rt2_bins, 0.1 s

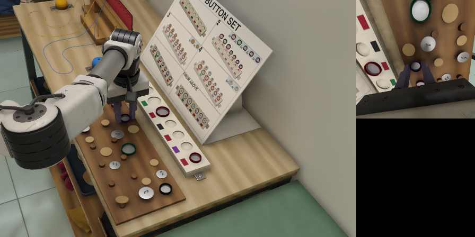R 661 166 25, 0 1 -100, -90 -44 -1, 29. Camera 716 -663 774, 8 74 -67, 100 -2 10

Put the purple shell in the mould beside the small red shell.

0 128 128 130 128 128 128 208
